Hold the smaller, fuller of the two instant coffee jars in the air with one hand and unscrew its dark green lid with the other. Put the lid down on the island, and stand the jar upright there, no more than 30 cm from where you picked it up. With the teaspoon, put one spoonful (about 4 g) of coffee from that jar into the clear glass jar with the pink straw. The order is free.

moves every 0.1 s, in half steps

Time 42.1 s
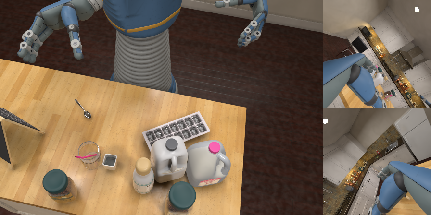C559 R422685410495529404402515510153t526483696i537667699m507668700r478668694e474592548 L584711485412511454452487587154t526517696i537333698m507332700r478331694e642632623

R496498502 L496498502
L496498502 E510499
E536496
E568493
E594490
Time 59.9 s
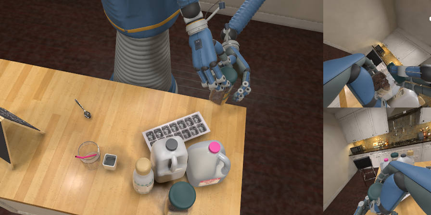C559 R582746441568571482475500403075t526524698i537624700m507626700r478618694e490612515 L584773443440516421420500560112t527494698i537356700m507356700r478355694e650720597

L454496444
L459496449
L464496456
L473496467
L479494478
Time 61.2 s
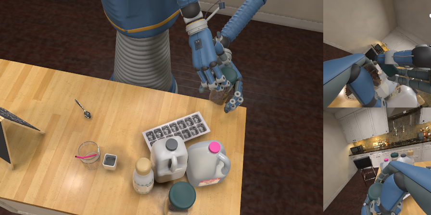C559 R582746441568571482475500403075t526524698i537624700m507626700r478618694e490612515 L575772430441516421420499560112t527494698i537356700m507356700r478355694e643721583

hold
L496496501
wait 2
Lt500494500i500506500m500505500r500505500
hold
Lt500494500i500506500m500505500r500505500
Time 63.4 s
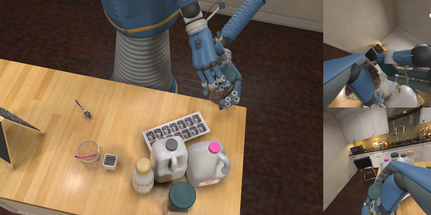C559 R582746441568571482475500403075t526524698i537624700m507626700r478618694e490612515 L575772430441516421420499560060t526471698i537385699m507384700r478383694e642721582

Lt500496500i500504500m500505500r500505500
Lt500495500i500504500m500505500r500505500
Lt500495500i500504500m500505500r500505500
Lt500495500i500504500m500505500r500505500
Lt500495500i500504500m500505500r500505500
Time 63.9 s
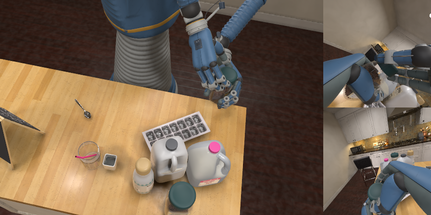C559 R582746441568571482475500403075t526524698i537624700m507626700r478618694e490612515 L575772430441516421420499560046t527464698i537392699m507392700r478391694e642721582

Lt500495500i500504500m500505500r500505500
Lt500495500i500504500m500505500r500505500
Rt504532494m501487497 Lt500495500i500504500m500505500r500505500
Lt500501500i500499500m500505500r499500500
Lt500501500m500505500r500499500
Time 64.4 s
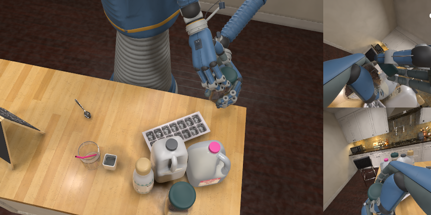C559 R582746441568571482475500403075t527524698i537624700m507626700r478618694e490612515 L575772430441516421420500560038t527461698i537394700m508400700r478395694e642721582

Lm500505500
Lm500505500
Lm500505500
Lm499505500
Lm499505500
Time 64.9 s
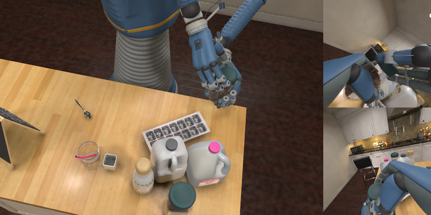C559 R582746441568571482475500403075t527524698i537624700m507626700r478618694e490612515 L575772430441516421420499560035t527462698i537393700m507407700r478395694e642721582

Lt500493499i500502500m500501499r500501499
Lt501480496i500509498m501503498r500503499
Lt502469492i500515496m501507496r500504499
Lt503469491i500516495m500509496r500504499
Lt502473492m500509496r500504499
Lt502475493i500512497r500505499
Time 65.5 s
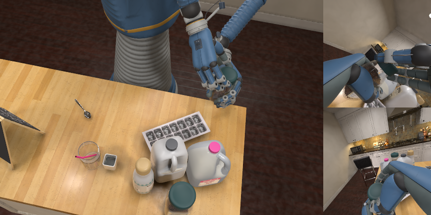C559 R582746441568571482475500403075t527524698i537625700m507626700r478618694e490612515 L575772430441516421420500560023t527453696i537399697m507409698r478398693e642721582

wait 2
R496496501t501516498i500490499m500494499
Rt499500500i500499500m500499500
Rt500499500i500502500m500502500r500502500
Rt500498500i500503500m500503500r500503500
Rt501498500i500504500m500504500r500505500
Rt500493500i500508500m500507500r500512500
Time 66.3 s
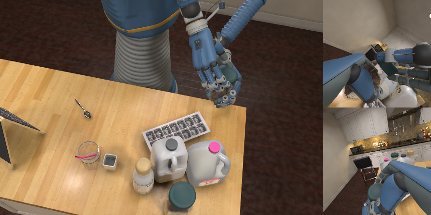C559 R582746441568571482475500403082t527520698i537628700m507629700r478621694e490612515 L575773430441516421420500560023t527453696i537399697m507409698r478398693e642721582

Rt500488500i500511500m500510500r500518500
Rt499491500
Rt500496500
hold
Rt500501500 Lr501505499
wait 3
L498496502501500496500
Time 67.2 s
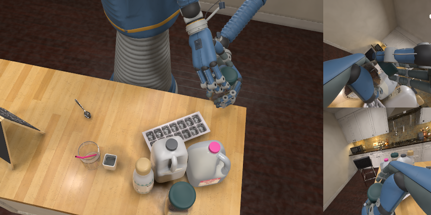C559 R582746441568571482475500403102t527511698i537639700m507639700r478639694e490612515 L575772430441515421420499560023t527453696i537399697m507409698r479399693e642721583

R498496502500500502500e504510485 L500494500499500496500
R498496500498502510500e512508498 L505494497496500489500
R502494500499504520500e525506522 L512492490491500482500
R504492501498506528500e539506547 L518490487486500473500
R508490501497506534500e548510556 L525490484483498469500
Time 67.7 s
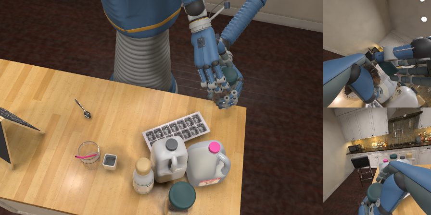C559 R582746440560577480473496404102t527511698i537639700m507639700r478639694e492611519 L577772428442516420420511560023t527454696i537399697m507410698r479399693e641723582

R510490504496508536500e544518539 L527488484481498469500
R512492504496508538500e530524503 L525488484479498468500
R508494503499506534500e517528472 L523488485482498471500
R504498501500504526500e509528457 L516490488487498478500t503473493m501507498r500503499
R498498500499502516500 L509492493492498485500
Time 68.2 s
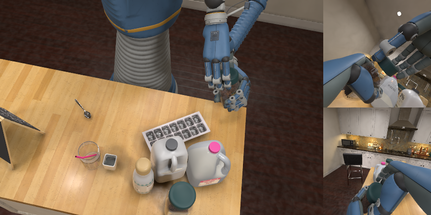C559 R584746440536590476469487406102t527511698i537639700m507639700r478639694e497613522 L583770424446515417426538555023t527454696i537399697m507410698r479399693e639726580

L500494498
hold
hold
Re502514476
L498494500504500499500
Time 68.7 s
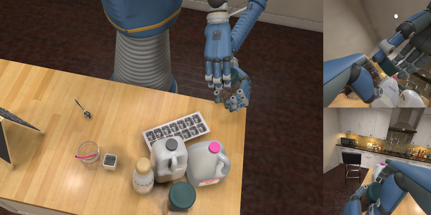C559 R583746440533591475469485406102t527511698i537639700m507639700r478639694e497614521 L584770424447515416426541554023t527454696i537399697m508409699r478398693e639727580

hold
hold
hold
Rt500503500i500497500m500497500r500497500 L495496503
Rt500505500i500495500m500495500r500495500
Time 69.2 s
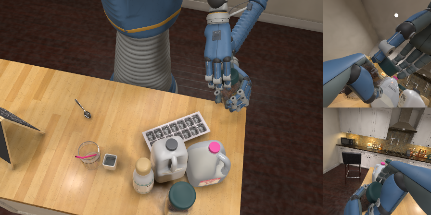C559 R583746440533591475469486406101t527511698i537638700m507638700r478639694e497614520 L584770423447516417426540554023t527454696i537399697m508409699r478398693e639726580

Ri500495500m500495500
Rt500504500i500495500m500495500r500495500
Rt500504500i500495500m500495500r500495500
Rt500504500i500495500m500495500r500495500
Rt499504500i500495500m500495500r500495500
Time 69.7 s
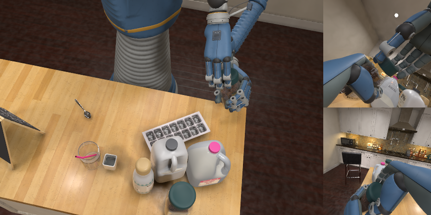C559 R583746440533591475469486406085t527518698i537630700m507630700r478630694e497614520 L584770423447516417426540554023t527454696i537399697m508409699r478398693e639726580

Rt499504500i500495500m500494500r500495500
Rt500499500i500495500m500494500r500495500
Ri500495500m500494500r500495500
Ri500501500m500494500r500495500
Rm500494500r500495500
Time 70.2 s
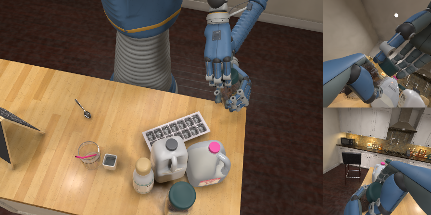C559 R583746440533591475469486406079t527517698i537624700m507621700r478623694e497614520 L584770423447516417426540554023t527454696i537399697m508409699r478398693e639726580

Rt500507500i500497500m500499499r500495500
Rt501520498i500489499m500496498
Rt502531496i500483497m500493497 L496494499503500496500
Rt502533495i500482497m500490497
Rt502534495i500479497m500487497r500498500
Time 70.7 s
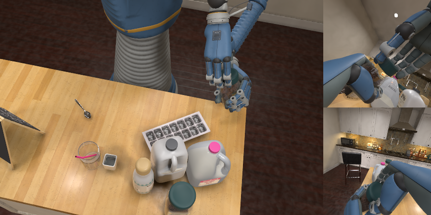C559 R583746440533591475469486406075t527522698i537624699m507621699r478618694e497614520 L584770423447516417427541555023t527454696i537399697m508409699r478398693e639726580

Rr500497500
hold
hold
R496496501493478507500e491508466
R496496501484456512500e469506440
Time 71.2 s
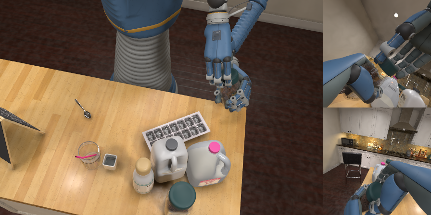C559 R583746440533591476473484405074t528521698i537623700m506620699r479615694e496614520 L584770423447516417427541554023t527453696i537400697m508410699r478399693e639726580

R496496499479440515500e455504428
R494498499477436517500t497534495m501490498
R496496499475432516500t492534494e460504445
R497496504473430518500
R495496503473426518500
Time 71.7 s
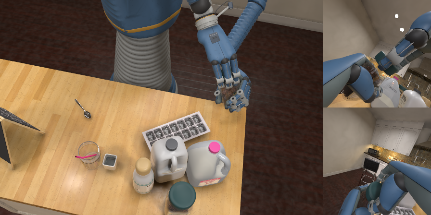C559 R583746440532592476522468408074t531521698i537623700m506620700r478615694e486612509 L584770423448516416426541553020t527451696i537399697m508411698r478400693e639726579

R493498503473426518500
R492498501473424518500
R492498499473422518500
R494498501473418520500e393548382 L500494502
R494498501472416522500
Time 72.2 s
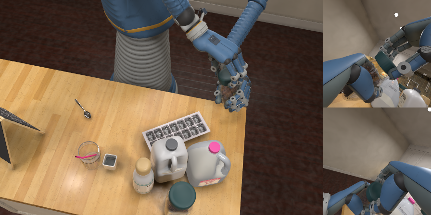C559 R584746440532591475574459447074t527522698i538623700m507621700r478615694e467615490 L584771423448517416426540554020t527451696i537399697m508411698r478400693e639726580

R494496501472412522500
R492498501472412522500m501487497
R490498500472416522500
R488498498473422520500
R488498496475424518500e418678390
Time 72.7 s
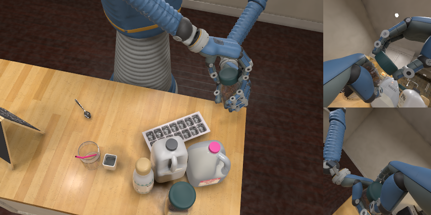C559 R584746441532591475594471516074t525522698i538623700m507621700r478615694e441634466 L583771423447516416426540554020t528451696i537399697m508411698r478400693e639726580

R489498492475426518500e453676410
R489496492475424520500
R493496495470418522500
R494498497468414523500 L507494507
R496498499463406527500
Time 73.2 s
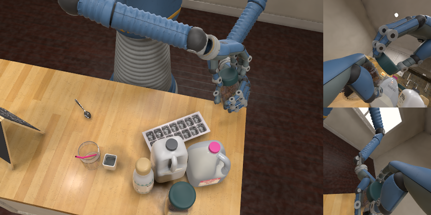C559 R583746440535591477566494575074t526522698i538623700m507621700r478615694e439663453 L582770422447516417426540554020t528451696i537399697m508411698r478400693e639726579

R498498500461402530500
R500498500456398534500 L507494509
R500496500454398533500
R498492502461424526500t502533495
R495486503475460516500
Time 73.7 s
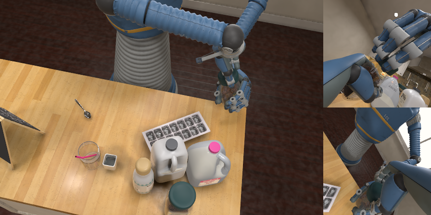C559 R583746441536591479492526596074t524522698i538624700m507622700r478615694e468664459 L584770423447517417427540555020t527451696i537399697m508411698r478400693e639725579

R493486503
hold
hold
Rt504532495i498479496
hold
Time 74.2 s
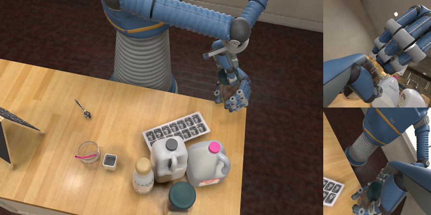C559 R583745441534591476486530594074t525522698i538624700m507622700r478615694e470662461 L583770423447518417427540555020t527451696i537399697m508411698r478400693e639725580

hold
hold
R494488501 L499496506
R491482503
R487470506
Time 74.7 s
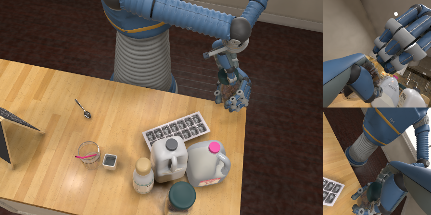C559 R583744441533591476486530594074t525522698i537624700m507622700r478615694e470661461 L584770423447518417427540555020t527451696i537399697m508411698r478400693e639725580

R482460509500502500500e504500501
R470450511500504500500
R455448513502508500500
R431454511504514501500 L499494504
R411460510506522499500
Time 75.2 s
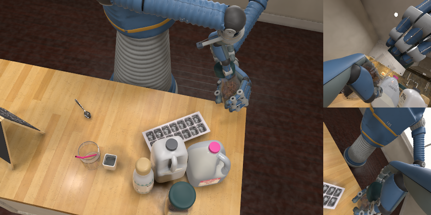C559 R575735443532591474491530595074t526522698i537623700m507621700r478615694e461655460 L584771423447517417427541555020t527451696i537399697m508411698r478400693e639725580

R396476506508530499500
R390488503512534500500
R402504503514536498500e400514480
R419518501514538498500e413522484
R437532502514542500500t503533495e431526487
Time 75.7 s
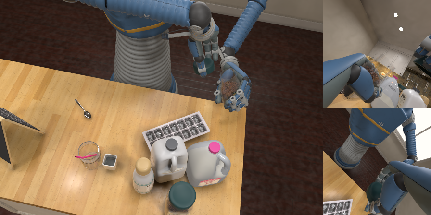C559 R553734443527592472517524595074t526522698i537623700m507621700r478615694e433652456 L583770423447517417427541555020t527451696i537399697m508411698r478400693e639726580

R449540502514542500500
R455542503512542500500
R455542503512542500500
R453542503512542498500
R453544501512540498500
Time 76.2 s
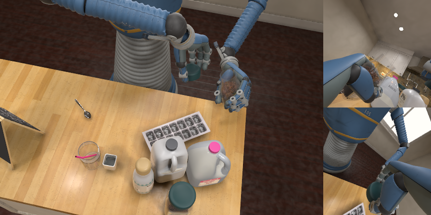C559 R542744443518594472549516585074t527522698i537623700m507621700r478615694e417654456 L584770423447516417427541555020t527451696i537399697m508411698r478400693e639726580

R455544501510540498500
R455544501510540498500
R455542501510542498500
R455542503510542498500
R455542501510542498500e457516505
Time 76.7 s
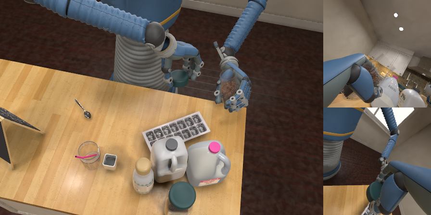C559 R531755442511596475575508565074t527522698i537623700m507621700r478615694e403655458 L583770423447516417427541555020t527451696i537399697m508411698r478400693e639726580

R455542501510540498500
R455544501510540498500
R455544501510542498500
R455544501510542500500
R455542501508542499500
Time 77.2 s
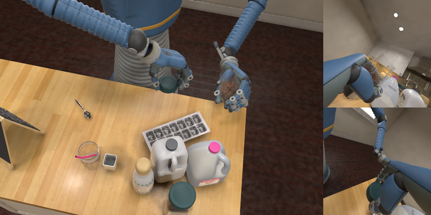C559 R521766442505598481593502536074t527522698i537623700m507621700r478615694e393655462 L583770423447516417427541555020t527451696i537399697m508411698r478400693e639726580

R455542501508540499500
R455542501508540499500
R455544501510540500500e523460510
R457544501508540501500e547442511
R461538502508536501500e569430513
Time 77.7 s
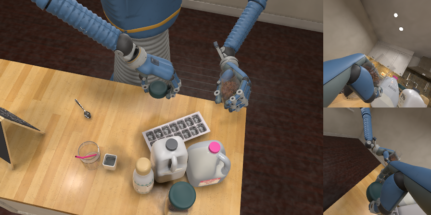C559 R511777442502599488600498504074t527522698i537623700m507621700r478615694e393645466 L583770423447516417427541555020t527451696i537399697m508411698r478400693e639726580

R467532503506530503500e593424515
R471528504506526503500e621420517
R469532505507530505500e643426518
R463538504508534503500e645444515
R459544502508538503500e629472506
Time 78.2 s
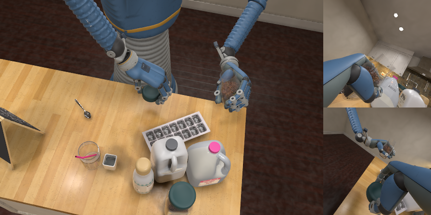C559 R503785442502600495597497478074t527522698i537623700m507621700r478615694e418626472 L584770423447516417427541555020t527451696i537399697m508411698r478400693e639726580

R456548499508540503500e610494497
R460550498507536505500e593514488
R466554499505528505500e578528482
R477556503503518505500
R489554504502510502500t501533495
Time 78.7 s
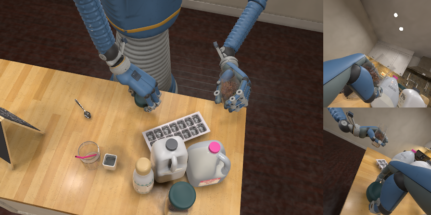C559 R494797441501600500588499453074t527522698i537623700m507621700r478615694e435627470 L583770423447517417427541555020t527451696i537399697m508411698r478400693e639726580

R497542506
R499528506
hold
hold
R501498504
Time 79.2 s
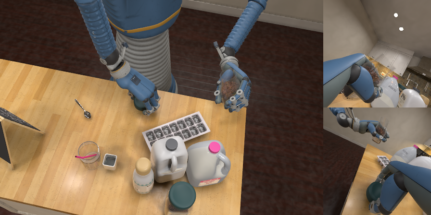C559 R494803441500600501588500452074t527522698i537623700m507621700r478615694e440632468 L583770423447517417427541555020t527451696i537399697m508411698r478400693e639726580

hold
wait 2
R499496504
hold
R501496506 L503494507
R503496507
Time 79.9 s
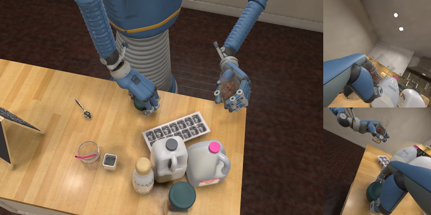C559 R494804441500600501588500452074t527522698i537623700m507621700r478615694e440632467 L583770423447516417427541555020t527451696i537399697m508411698r478400693e639726580

L503494505
hold
hold
hold
hold
R501500504
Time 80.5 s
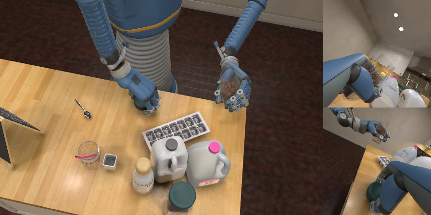C559 R494804441500600501588500452074t527522698i537623700m507621700r478615694e441632468 L584770423447517417427541555020t527451696i537399697m508411698r478400693e639726580

R501504504
R501508504
R499508504
R499508504
R499506504
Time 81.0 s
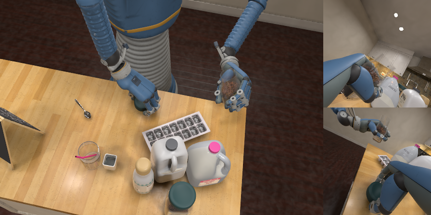C559 R494806441500600501588500452074t527522698i537623700m507621700r478615694e442634466 L584770423447517417427541555020t527451696i537399697m508411698r478400693e639726580

R499508504
R502508502
R499496504t500533495i499480497m502488497
hold
hold
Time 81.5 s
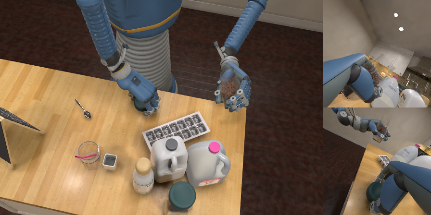C559 R494806441500600500588500452074t526521698i537623700m507621700r478615694e442634466 L584770423447517417427541555020t527451696i537399697m508411698r478400693e639726580

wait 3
Rt501522497i499487498m501492498
R502496502t500505500i500497500m500498500
Rt500499500i500501500m500501500r500501500
Rt500498500i500502500m500502500r500503500
Rt500497500i500504500m500504500r500504500
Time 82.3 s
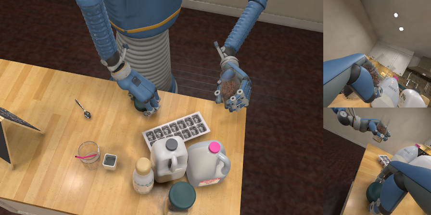C559 R494806441500600501588500452079t526519698i538625700m507623700r478617694e442634466 L584770423447517417427541555020t527451696i537399697m508411698r478400693e639726580

Rt500496500i500505500m500507500r500507500
Rt500489500i499513500m500516500r500518500
Rt500493500r500519500
Rr500515500
Ri500502500
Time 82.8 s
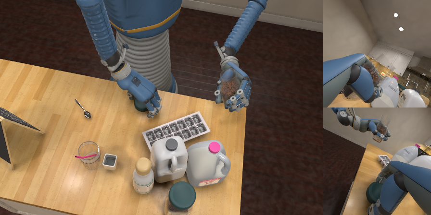C559 R494806441500600501588500452103t526510698i537639700m507639700r478639694e442634466 L584770423447516417427541555020t527451696i537399697m508411698r478400693e639726580

Rt501501500
Rm500500499
Rt500501500
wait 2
R499494504 L501492504
R499486504e505498495 L501484504e495492493
R499472504e505484495 L499468504e493478493
R501454504e503466494 L499450504e493460491
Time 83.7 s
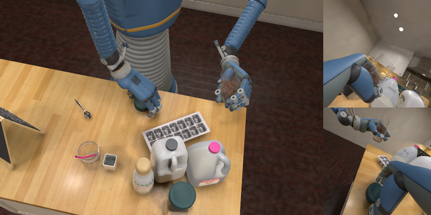C559 R494803441500600501588500452102t526511698i537639700m507639699r478640694e442632466 L584767423447516417427541554020t527451696i537399697m508411698r478400693e639724580

R501440504e498454498 L499438504e495446491
R501432504e494448499 L501432504e497440491
R499436504e496450499 L501434504e497442491
R499442504e497456495 L501442504e495446491
R499448504e499460494 L501446504e493450491
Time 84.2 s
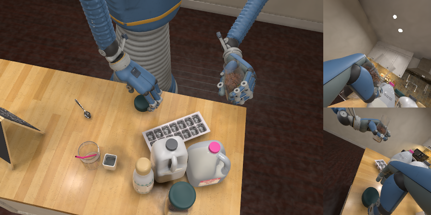C559 R494790441500600500588500452102t526511698i537639700m507639699r478640694e442619467 L584754423447517417427541555020t527451696i537399697m508411698r478400693e640712580

R502448502e499460492 L501446504e493452491
R501446504e501458494 L499442504e493450491
R501446504e501460494 L499444504e493450491
R501454504e504466490 L499452504e491456491
R499470504e506482487 L501468504e490468488
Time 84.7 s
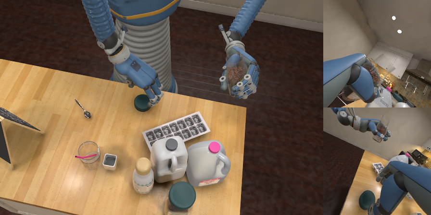C559 R494779441500600500588500452102t526511698i537639700m507639699r478640694e442608467 L584743423447517417427541555020t527451696i537399697m508411698r478400693e640700580

Re506498489 Le490486488
hold
hold
hold
R501494504
